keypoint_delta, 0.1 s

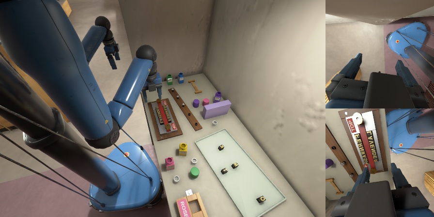R -79 503 518, 0 100 0, -97 0 -25, 60. L -325 486 829, 1 100 1, 1 1 -100, 94. Base. Camera 629, -4 75 66, 100 6 0

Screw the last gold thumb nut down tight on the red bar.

done
